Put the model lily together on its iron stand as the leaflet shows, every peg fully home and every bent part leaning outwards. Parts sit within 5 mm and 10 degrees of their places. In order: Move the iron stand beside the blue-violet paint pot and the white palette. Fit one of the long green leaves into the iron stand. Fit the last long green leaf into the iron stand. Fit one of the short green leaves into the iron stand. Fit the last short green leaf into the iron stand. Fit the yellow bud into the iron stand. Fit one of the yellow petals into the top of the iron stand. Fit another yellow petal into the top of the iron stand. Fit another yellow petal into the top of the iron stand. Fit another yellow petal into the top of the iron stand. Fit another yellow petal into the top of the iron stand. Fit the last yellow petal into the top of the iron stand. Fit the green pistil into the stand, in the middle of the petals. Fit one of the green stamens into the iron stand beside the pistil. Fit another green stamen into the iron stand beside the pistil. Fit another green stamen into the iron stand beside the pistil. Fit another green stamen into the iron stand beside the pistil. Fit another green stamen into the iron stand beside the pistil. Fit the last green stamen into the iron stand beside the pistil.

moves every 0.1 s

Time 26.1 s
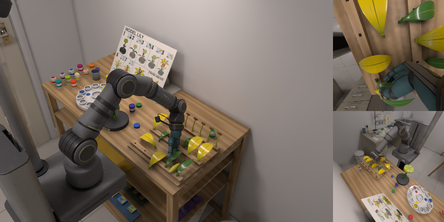C539 R497738468479525405520596521018t513524604i517555606m503555605e454649475

R499501494498500498500
hold
hold
hold
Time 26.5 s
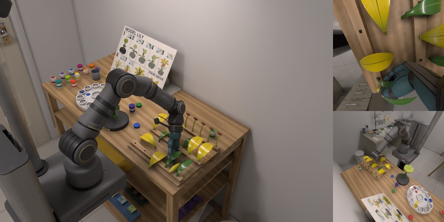C539 R497739466479524405522596519018t513524604i517555606m503555605e453649476

Rt500505500i500496500m500496500
Rt500511498i501493498m500493497
Rt501512497i501493498m500493497
Rt501512496i500493498m500493497
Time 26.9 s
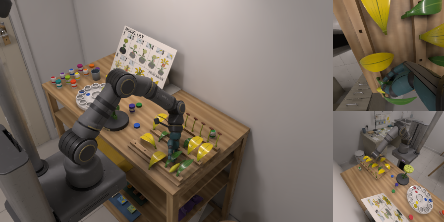C539 R497739466479524405522596519002t513534603i518548604m503548603e453649476

Rt502511496i499493497m501494496
Rt502512495i499493497m501494496
Rt502513494m501494496
Rm500494496
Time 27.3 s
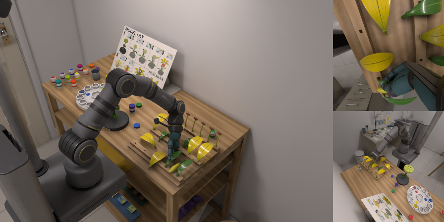C539 R497739466479524405522596519000t514535602i518546604m504546601e453649476

hold
Rt501512495
Rt500512495
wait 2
R501492499502500500500
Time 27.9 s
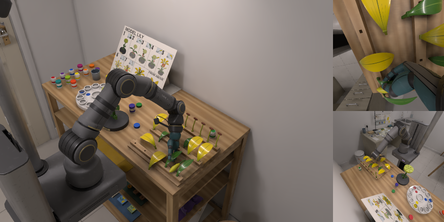C539 R497739466479524405522596519000t513535602i518546604m504546601e453649476

R500483499504501499500
R498473501504503498500
R494468505503507498500
R486468514502514499500
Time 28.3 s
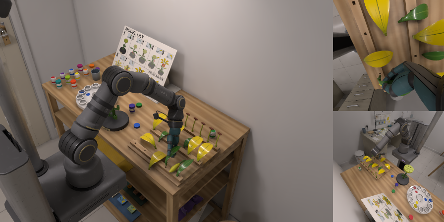C539 R495731467476528407525594522000t513535602i518547604m504545601e451645473

R478472522501522500500
R471478530501530500500
R466485535500536500500
R462491537500539500500
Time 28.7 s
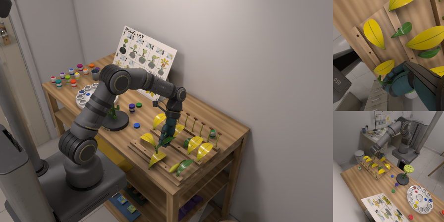C539 R486724476449529419531594514000t513535602i518547604m504545601e449643472

R461495538500541500500
R460497538500541500500
R459498538500542500500
R458499538500542500500
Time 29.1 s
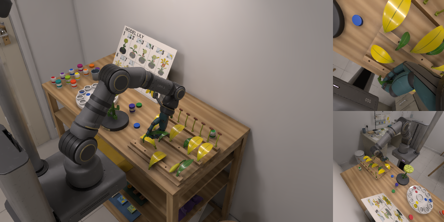C539 R472723489420530448535594500000t513535602i518547604m504545601e448643473

R458499537500542500500
R458499537500542499500
R457498537500542499500
R457498537500542499500
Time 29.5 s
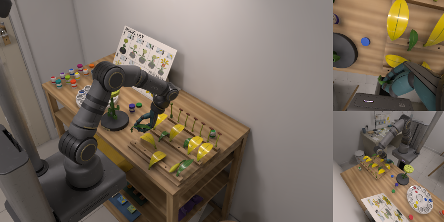C539 R458723503406531488532593485000t513535602i518547604m504545601e444639471

R457498536500541500500
R458499534501540500500
R460499532501537500500
R465499528500533499500
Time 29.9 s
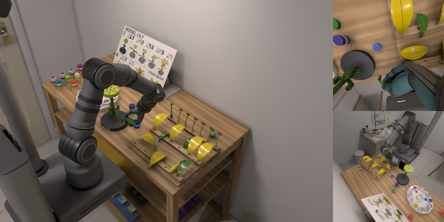C539 R445723515409531528524593473000t513535602i518547604m504545601e438633467

R471499523500528499500
R481499516500519500500
hold
hold
